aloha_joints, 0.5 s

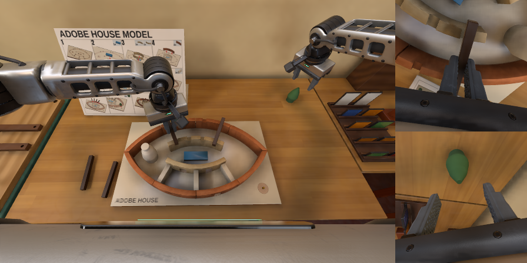R joints 86 40 -108 56 -102 67 -98, 596 -408 105, 18 -30 -94, 86 51 0, 62. L joints 74 31 -93 105 -107 83 -82, 390 87 85, -1 1 -100, -37 93 1, 11. Torso joints 458. Base. Head 0 58. Camera 109 0 517, 53 0 -85, 0 -100 0
[1.287, 0.536, -1.631, 1.841, -1.860, 1.454, -1.426, 0.10, 1.503, 0.699, -1.886, 0.982, -1.781, 1.169, -1.707, 0.57, 0.458, 0.000, 0.000, 0.000, 0.000, 1.012]

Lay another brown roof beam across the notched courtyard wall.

[1.316, 0.342, -1.693, 1.637, -1.788, 1.647, -1.427, 0.00, 1.504, 0.701, -1.886, 0.983, -1.781, 1.169, -1.708, 0.57, 0.458, 0.000, 0.000, 0.000, 0.000, 1.011]
